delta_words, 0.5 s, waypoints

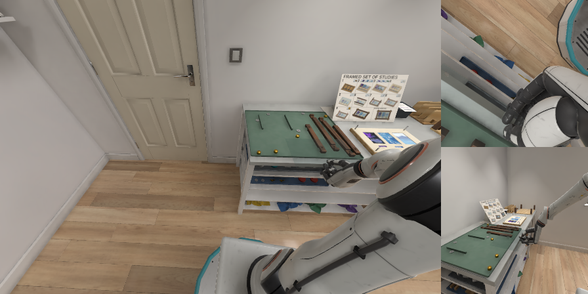R 549 587 459, 2 41 91, -2 91 -41, 0, tips 21 56 176, 34 74 177, 6 75 177, -14 58 85, -30 58 77. Base. Camera 609, 0 71 71, 100 0 0

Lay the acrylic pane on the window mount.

R up 65 near 1 tipaway 7t505537482i495481492m500483490r499502495l499502495
